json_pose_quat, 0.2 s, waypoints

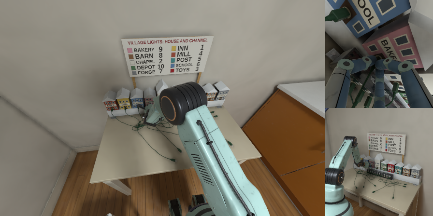R 672 201 906, 90 -3 -44, 19 -87 45, 4, tips 0 -14 145, 1 1 139, -12 9 146. Base. Camera 54 199 1503, 69 -10 -71, -14 -99 0
{"arm": {"position": [0.672, 0.201, 0.906], "rotation": [0.145, 0.823, 0.205, 0.510], "gripper": 0.004, "thumb": [0.000, -0.014, 0.145], "index": [0.001, 0.001, 0.139], "middle": [-0.012, 0.009, 0.146]}, "base": [0.000, 0.000, 0.000]}

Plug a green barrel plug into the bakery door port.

{"arm": {"position": [0.670, 0.201, 0.907], "gripper": 0.010, "thumb": [0.000, -0.016, 0.145], "index": [0.004, 0.002, 0.139], "middle": [-0.014, 0.010, 0.146]}}
